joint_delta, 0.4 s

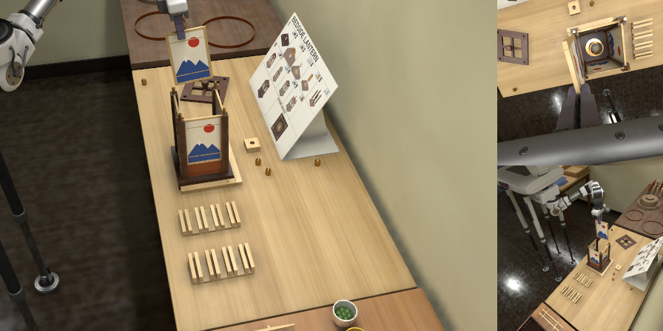R joints -56 109 66 100 70 105 129, 707 14 437, 9 0 -100, 1 -100 0, 4. Torso joints 662. Base. Camera 545 -1330 1275, 18 69 -70, 97 -24 2

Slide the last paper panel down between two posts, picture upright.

R508494508490501500509496 B500500500
